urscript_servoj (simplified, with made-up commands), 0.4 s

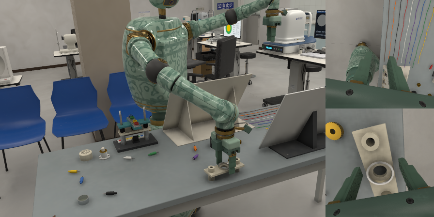R joints 82 47 -107 51 -100 74 -71, 549 -462 38, 2 1 -100, 81 -59 1, 66. L joints 112 46 -87 74 149 -137 -59, 540 338 384, 0 -1 -100, 64 -77 1, 29. Torso joints 355. Base. Camera 835 -1345 603, -49 80 -34, 87 49 -7
right: servoj([1.4372, 0.8148, -1.8598, 0.8884, -1.7499, 1.2857, -1.2431])
right: rq_move(102)
left: servoj([1.9598, 0.8057, -1.5113, 1.2888, 2.5957, -2.3871, -1.0338])
left: rq_move(189)
set_torso([0.355])
set_base([0.000, 0.000, 0.0000])

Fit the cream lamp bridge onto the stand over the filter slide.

right: servoj([1.4293, 0.8080, -1.8573, 0.8762, -1.7466, 1.2796, -1.2466])
set_base([0.000, 0.000, 0.0001])
